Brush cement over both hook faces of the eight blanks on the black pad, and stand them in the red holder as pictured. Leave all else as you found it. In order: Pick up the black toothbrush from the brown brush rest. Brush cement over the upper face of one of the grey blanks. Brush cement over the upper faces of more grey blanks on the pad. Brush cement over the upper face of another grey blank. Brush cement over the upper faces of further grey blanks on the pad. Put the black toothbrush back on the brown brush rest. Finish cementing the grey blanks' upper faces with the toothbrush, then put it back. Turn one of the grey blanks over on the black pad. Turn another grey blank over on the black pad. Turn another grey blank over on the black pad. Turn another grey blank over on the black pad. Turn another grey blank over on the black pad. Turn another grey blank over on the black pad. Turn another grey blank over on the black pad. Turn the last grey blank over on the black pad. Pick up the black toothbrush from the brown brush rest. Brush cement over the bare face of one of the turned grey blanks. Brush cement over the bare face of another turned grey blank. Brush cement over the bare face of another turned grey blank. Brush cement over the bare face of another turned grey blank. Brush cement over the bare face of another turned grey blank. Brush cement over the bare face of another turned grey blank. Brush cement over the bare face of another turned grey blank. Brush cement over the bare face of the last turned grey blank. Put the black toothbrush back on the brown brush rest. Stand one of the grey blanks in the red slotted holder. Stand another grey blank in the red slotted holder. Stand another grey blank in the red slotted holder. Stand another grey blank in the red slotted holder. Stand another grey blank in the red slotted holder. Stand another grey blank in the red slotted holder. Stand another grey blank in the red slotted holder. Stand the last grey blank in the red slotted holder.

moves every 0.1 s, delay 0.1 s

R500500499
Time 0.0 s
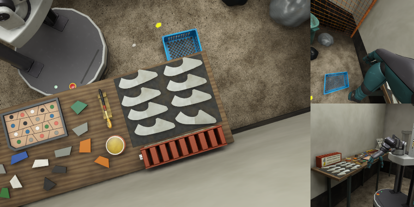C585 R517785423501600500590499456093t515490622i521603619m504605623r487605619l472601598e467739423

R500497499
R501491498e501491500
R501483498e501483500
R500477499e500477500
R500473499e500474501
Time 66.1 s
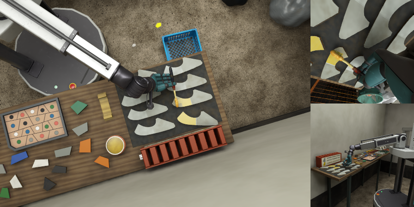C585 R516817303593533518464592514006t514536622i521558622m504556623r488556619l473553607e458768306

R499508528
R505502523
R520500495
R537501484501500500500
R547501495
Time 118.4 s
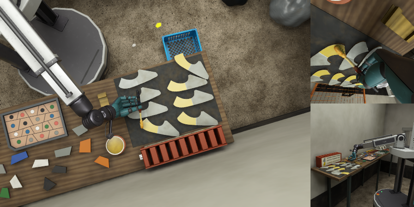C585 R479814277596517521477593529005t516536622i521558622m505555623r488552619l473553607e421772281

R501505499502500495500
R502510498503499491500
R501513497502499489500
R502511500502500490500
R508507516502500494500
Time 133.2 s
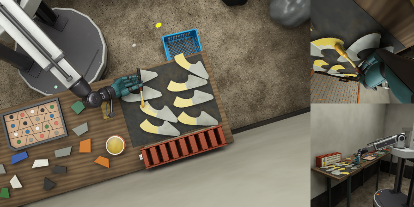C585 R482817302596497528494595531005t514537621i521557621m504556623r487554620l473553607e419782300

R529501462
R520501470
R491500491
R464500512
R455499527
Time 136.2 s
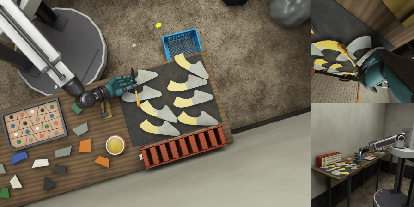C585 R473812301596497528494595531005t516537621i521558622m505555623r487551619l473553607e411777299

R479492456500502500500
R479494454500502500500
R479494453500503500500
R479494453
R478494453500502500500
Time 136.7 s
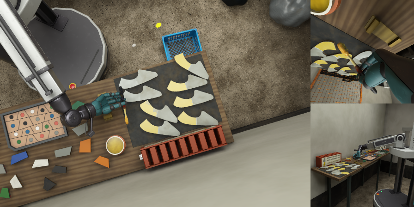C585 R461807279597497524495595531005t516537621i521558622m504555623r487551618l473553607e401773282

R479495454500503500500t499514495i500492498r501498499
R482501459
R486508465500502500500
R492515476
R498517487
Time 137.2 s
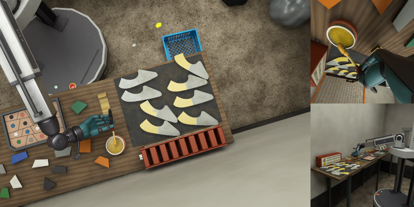C585 R450806255598497521496595532004t515537622i521558622m504555623r488552618l473553607e393773262

R501512495
hold
R501500501500501500500
hold
R501499500
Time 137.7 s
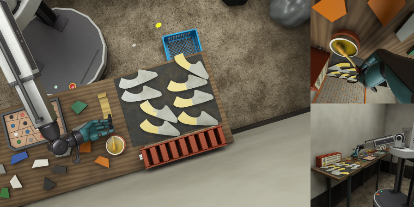C585 R449811252598497520497595532004t515537622i521557622m504555623r488552619l473553607e392778259

R501491501
R503483506
R510484517500499500500
R519489528
R525495536500498500500
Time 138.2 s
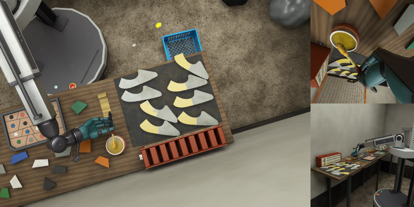C585 R452805257598497520496595532004t515537622i521557622m504555623r488552619l473553607e395772266

R527501538500497500500
R527504538500497500500
R527505538500497500500t499515494m500496498r500498499
R527505539500497500500
R527506538500497500500
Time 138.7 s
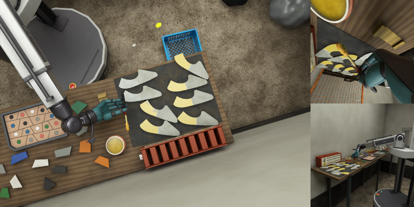C585 R465805276597497524495595531004t515537622i521557622m504555623r488552619l473553607e405772280

R526509536
R524511533501498500500
R519511526
R513509517
R506505507
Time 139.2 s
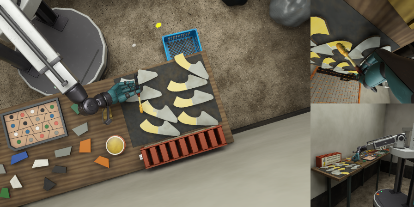C585 R479811296596497528494595532004t515537622i521557622m504555623r488552619l473553607e417777295

hold
hold
hold
R500506499502499500500
R500512498504498500500
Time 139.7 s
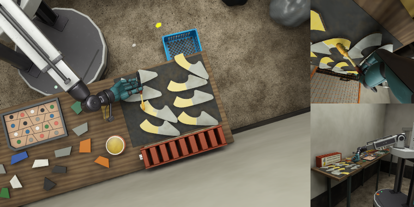C585 R480812297596497528494594532004t515537622i521557622m504555623r488552619l473553607e417777296

R501515497505497500500
R502513500504497500500
R510508515503498500500
R518502525
R518500501i500496499
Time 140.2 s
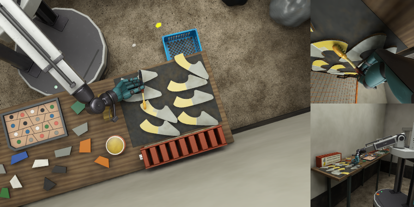C585 R484817303595494532493592538004t514536622i521556621m504556623r487555619l473553607e422784296

R516500472
R528501465
R535501475
R506500490
R468500504500501500500
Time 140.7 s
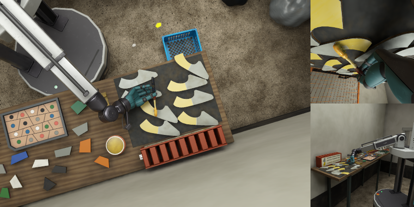C585 R496817291595494532493592538004t514536622i521556621m504556623r487555619l473553607e433785285

R452500518
R460499528
R490500527
R521501518
R534501491
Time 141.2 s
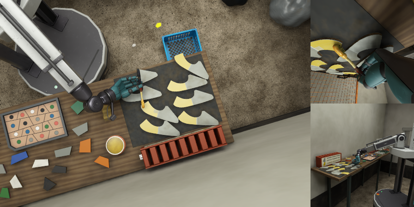C585 R482817302595494531493592538005t514536622i522556621m504556623r487555619l473553607e418784295

R533501467
R528501461t502516494
R519500470
R492500492
R464500513
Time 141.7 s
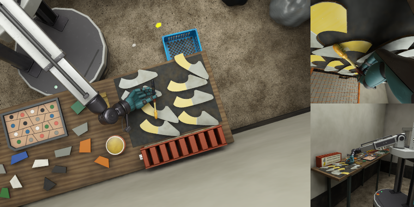C585 R493817289595495531493592538005t514536622i522556621m504556623r487555619l473553607e431785283

R455500527
R460497530
R471486521
R480476506
R482479484500501500500
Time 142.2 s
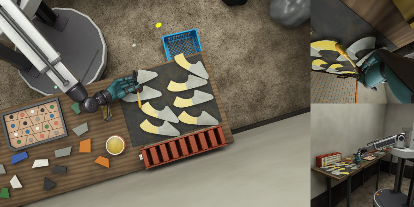C585 R474812300595495531493592538004t515537622i522557622m504556623r487553619l473553607e413779295

R479487465500502500500t501515494i499493498
R478492456501502500500
R478494454501502500500
R478494453500502499500
R478494454500503499500
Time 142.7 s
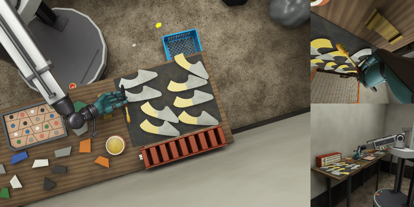C585 R463807280596494528494592539004t515537622i521558622m504555623r487553619l473553607e404775281

R478494454500503500500
R478495455
R481501460500502500500
R485508465
R492514476500502500500
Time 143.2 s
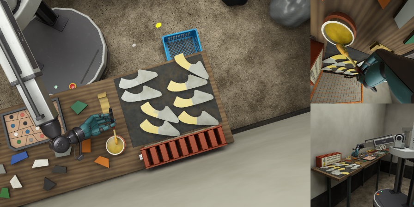C585 R450806255597494524496592539004t515537622i521558622m504555623r488553619l473553607e393775258

R498517488
R501512496
hold
hold
hold
hold
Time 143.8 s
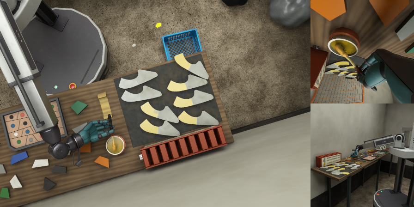C585 R450811252597494523497592539004t515537622i521557622m504555623r487553619l473553607e392779255

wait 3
R502491502
R504483506
R511483517500498500500r500499499
R519489527500497500500
R525496533500498500500
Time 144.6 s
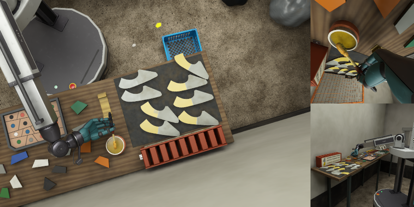C585 R453805257597494524496592539004t515537622i521557622m504555623r487553619l473553607e396774261

R528501536500498500500
R528504537500497500500
R528505537500497500500
R528505537500497500500
R528506537500497500500t500515493r501500500
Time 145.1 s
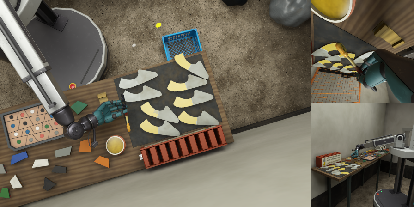C585 R466805275596494528494592539004t515537622i521557622m504555623r487553618l473553607e407774274

R527509535
R524511531500499501500
R519511524
R513509516500499500500
R506504507
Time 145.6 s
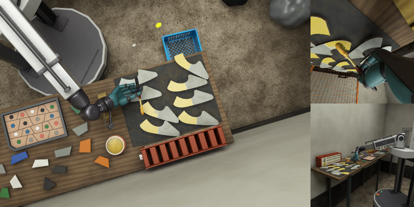C585 R480810293595495531493592538004t515537621i521557622m504556623r488554619l473553607e418778288

R502501502
hold
hold
hold
hold
R500500499
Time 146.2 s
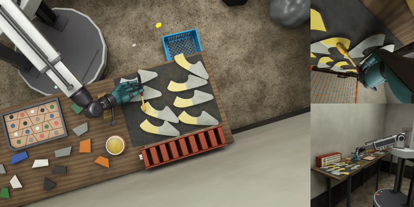C585 R481811295595494532493592538004t515538621i521557622m504556623r488554619l473553607e420779290

hold
R500500499
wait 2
R500506499502499500500
R500512498504498499500t501514495m500495498
R501515497505498499500
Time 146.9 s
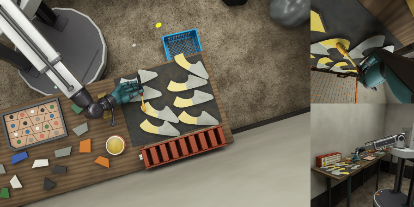C585 R481813295594494533492591540004t515538621i521557622m504556623r488554619l473553607e420780289

R502514500504498499500
R509508515
R517502525501499500500
R518500503i500496499r500497499
R517500473
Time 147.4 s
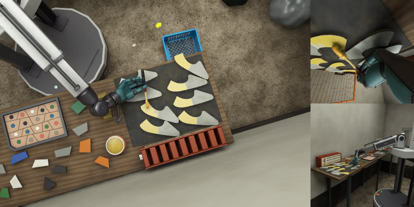C585 R487817300593491535493589544004t514537622i521555621m504556623r488556619l473553607e425786290

R529501466
R537501477
R507500491
R468500502
R451499516
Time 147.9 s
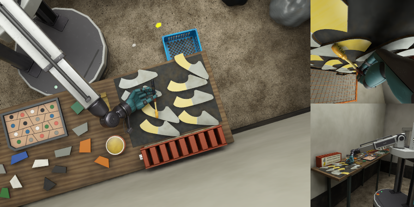C585 R493817290593491535492589544005t514536622i521555621m504556623r488556619l473553607e434787280

R458499526t503516494i500497499m501494497
R489500527
R520501518
R534501493
R534501469
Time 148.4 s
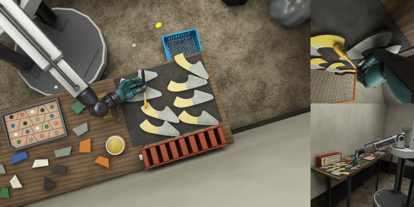C585 R486817300593491535493589544004t514537622i522556621m505556623r488556619l473553607e423786291

R530501463
R521500471
R492500492
R463501511
R454500524
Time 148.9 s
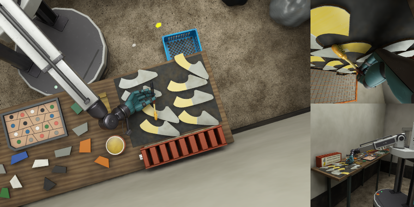C585 R492817288593491535492589544004t514537622i522556621m505556623r488556619l473553607e433787278

R459497528t504516494
R471486520
R479476507500500500500t503515494i499494499
R481479485500501500500
R479486467501502500500
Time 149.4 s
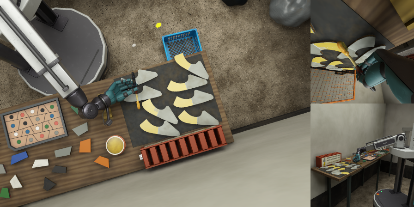C585 R474810297594491534493590544004t516538622i522558622m505556623r488554619l473553607e414781290

R477491458501502500500
R477493456500502500500
R477494455500502500500t501514494i499492498
R477494456500503500500
R477494455
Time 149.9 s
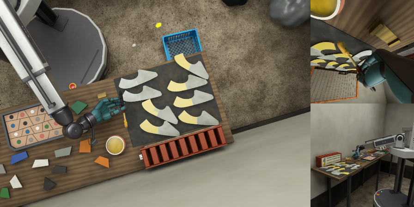C585 R461806274595491530494589545004t516538622i521558622m505556623r488554619l473553607e404777273

R478495456500502500500
R481501461500502500500
R485508467500502500500
R492515478t500514494r500501500
R498517489500501500500
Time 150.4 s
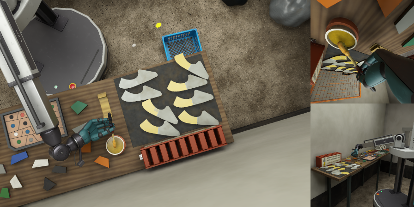C585 R450807252596491527496589545004t516538622i521558622m505556623r488554619l473553607e393779252

R501512496
hold
hold
hold
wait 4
R501491504497500500500
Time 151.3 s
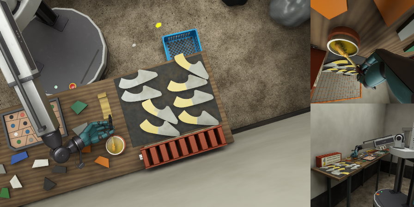C585 R450810251596491526496589545004t515537622i521557621m505556623r488555619l473553607e393781251

R500483508494499502500
R498482511492497506500
R497487511490495510500
R497492511490494513500
R497496510491494514500
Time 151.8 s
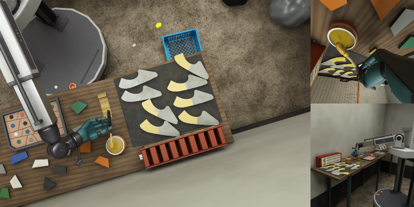C585 R449804256595502531487593534004t515538622i521557622m505556623r488555619l473553607e395770257

R497500510492494514500
R497502510492494514500
R498503510492493514500
R497503510492494515500
R497505511492494515500
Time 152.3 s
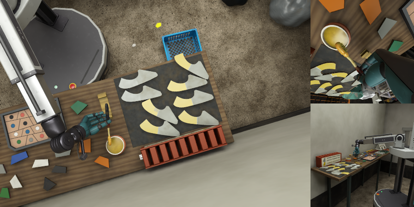C585 R446805261586532539459590515004t515538622i521557622m505556623r488555619l473553607e402759263

R497506511492494514500
R498507511492494514500
R498507511492494515500
R497507511492494515500
R497507511491493515500
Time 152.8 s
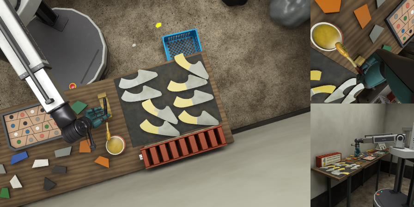C585 R444809267569560540436577496004t515538622i521557622m505556623r488555619l473553607e412754273

R498507511491493514500
R498508511492494514500t502515494r500501500
R498509511492494515500
R498509511492494515500
R498509511492494514500
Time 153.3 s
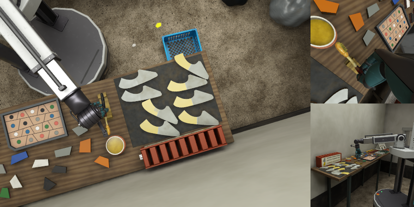C585 R441815274542584535418551475004t515538622i521557622m505556623r488556619l473553607e426755287

R498510511492494514500
R498511510492494514500
R499512509492495513500
R499511507494496511500
R500508505496497508500
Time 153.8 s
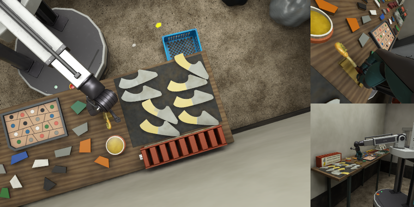C585 R439821279516596524412525460004t515538622i521557622m505556623r488556619l473553607e436762299

R500505502498498504500
R500502501499499501500
hold
hold
hold
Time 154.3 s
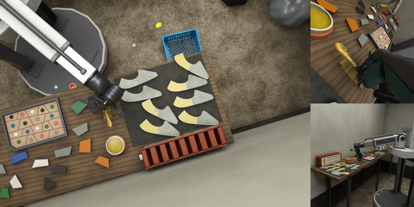C585 R438823280510597521412519457004t515538622i521557622m505556623r488556619l473553607e437763301

hold
R500500499
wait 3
R500503499502501498500
R500505499504502495500
R500507499504503494500
R500508499504503494500
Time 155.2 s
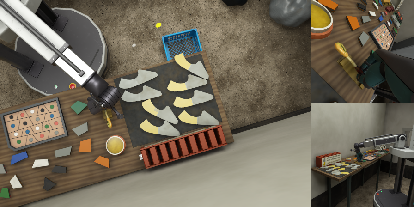C585 R438825280517595525412526461004t515538622i521557622m505556623r488556619l473553607e434764298

R499510499
R500510499
R500506500501500500500
hold
hold
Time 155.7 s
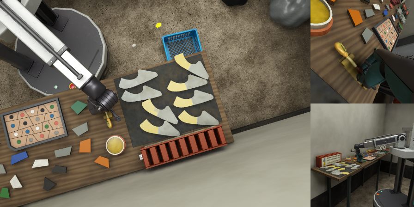C585 R438828280520594528412530463004t515537622i521557622m505556623r488556619l473553607e433766297

Rt501511496i500495499m500495498
Rt500504499i500498500m500498500
Rt500499500i500501500m500501500
Rr500501500l500501500
R501501500i500501500m500501499r500502500l500502500
Rt500499500m500501500r500502500
Rt500497500i500503501m500503500r500504500l500504501
Rt500493499i500508501m500507500r500507500l500508501
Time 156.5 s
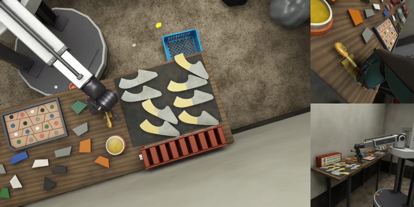C585 R438828280520594528412530463007t515535622i521558622m505557622r488558619l473555607e433766297

Rt500492500i500514501m500509500r500509501l499513501
Rt500495500i500515501l500509500
Ri500515500
R500502499500500500500i500515500l500504500
R500501499i501514501l500503500
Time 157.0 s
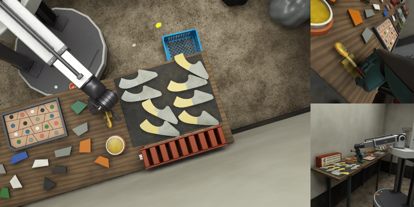C585 R438828280520594527412530462023t515528622i520564621m505567623r488567620l473567608e433766297

R500495499i501513502
R500489499
R500481500i500501501
R500475500i500493500
R501478499i500492500
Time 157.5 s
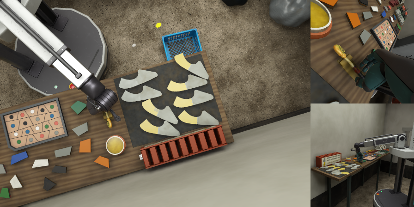C585 R438823280520594527412530462030t515527622i521576623m505567623r488567620l473570608e433762297

R501485499i500494500
R500493500
hold
R501500499
hold
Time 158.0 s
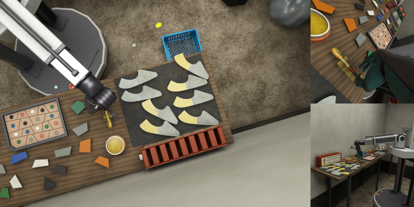C585 R438816280520594527412530463025t515527622i521568623m505567623r488567620l473570608e432756297

hold
hold
R501500500497500502500t500499500i500501500m499502500r500502500l500502500
R501500500494500505500
R502501501492500508500l500501500
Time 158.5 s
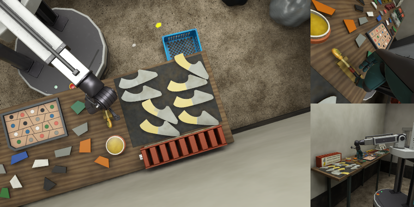C585 R438816280518595524412527462026t515527622i521568623m504568623r488568620l473571608e433756298

R502502501490500511500m500501500
R502502501488500512500
R502502501487500512500
R503502502488500512500
R503502502488501512500
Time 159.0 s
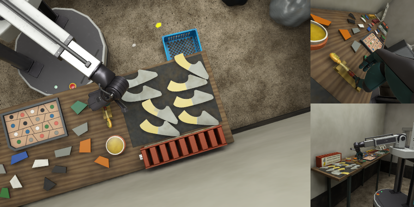C585 R438816280498600504409500459028t515527622i521569623m504569623r488569620l473571608e442761306

R503503501488501512500
R502503501489500511500
R501502501491500509500
R501501500494500506500
R501501500497500503500
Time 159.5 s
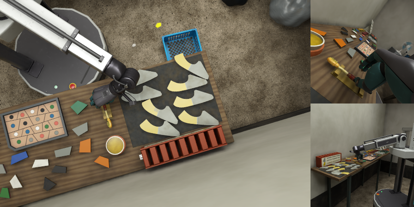C585 R439817281479597484411475462028t515527622i521569623m504569623r488569620l473571608e451770314

hold
hold
hold
R500510499501499500500
R500519500
R500521500
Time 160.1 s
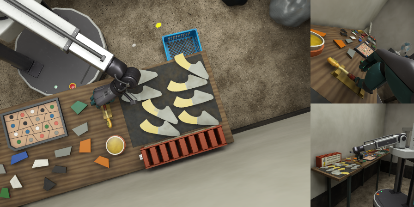C585 R439819281478596483412473462028t515527622i521569623m504569623r488569620l473571608e452772315

R500518500
R500510500
hold
hold
R501500499
